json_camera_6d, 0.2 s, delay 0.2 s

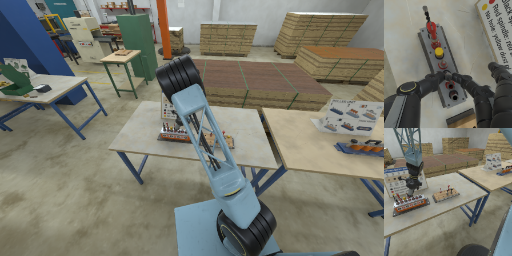R -113 -11 1082, -32 46 83, 50 -66 56, 12, tips 0 -19 175, 30 94 176, 0 17 177, -30 95 176. Camera 909, 0 -71 -71
{"arm": {"position": [-0.113, -0.011, 1.082], "rotation": [-0.806, -0.592, 0.019, 0.499, -0.662, 0.560], "gripper": 0.012, "thumb": [0.000, -0.019, 0.175], "index": [0.030, 0.094, 0.176], "middle": [0.000, 0.017, 0.177], "ring": [-0.030, 0.095, 0.176]}}

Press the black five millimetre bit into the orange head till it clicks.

{"arm": {"position": [-0.113, -0.004, 1.089], "rotation": [-0.806, -0.591, 0.019, 0.499, -0.662, 0.559], "gripper": 0.000, "thumb": [0.000, 0.003, 0.165], "index": [0.030, 0.094, 0.176], "middle": [0.000, -0.017, 0.159], "ring": [-0.030, 0.095, 0.177]}}
